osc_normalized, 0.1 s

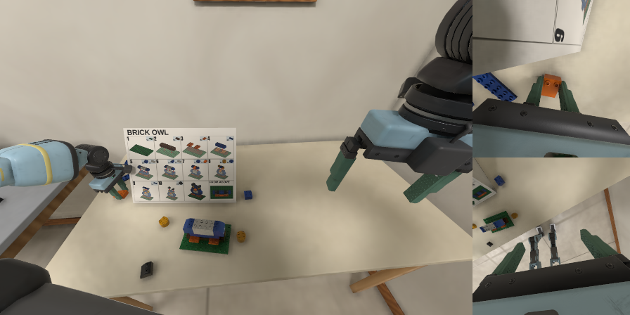R 397 -171 359, 0 0 -100, 0 -100 0, 110. L 501 567 20, 1 -1 -100, -100 -8 -1, 30. Base. Camera 195 16 564, 74 15 -65, 19 -98 0

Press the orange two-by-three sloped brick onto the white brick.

[0.000, 0.000, 0.000, 0.000, 0.000, 0.000, -1.00, -0.005, -0.008, 0.059, 0.000, 0.000, 0.000, 0.62, 0.000, 0.000, 0.000]
